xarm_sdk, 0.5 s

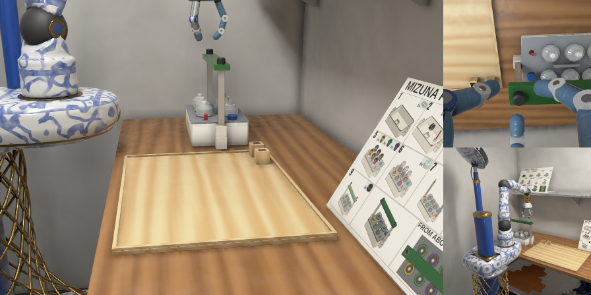R 466 48 325, 2 0 -100, 55 84 1, 44, tips 0 -30 146, 26 15 146, -26 15 146. Base. Camera 315 -1283 394, 14 95 -28, 99 -15 0
arm.set_servo_cartesian([466.5, 47.7, 325.1, 179.2, 0.8, 146.7])
arm.set_gripper_position(266)
arm.move_thumb(0.0, -30.3, 146.3)
arm.move_index(25.8, 15.0, 146.3)
arm.move_middle(-26.5, 15.3, 146.3)
base.move(0.0, 0.0, 0.0)

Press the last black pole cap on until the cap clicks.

arm.set_servo_cartesian([396.2, 47.8, 332.3, 179.6, 0.4, 146.7])
arm.set_gripper_position(265)
arm.move_index(25.9, 14.4, 146.2)
arm.move_middle(-26.1, 15.1, 146.5)
base.move(0.1, 0.2, 0.0)
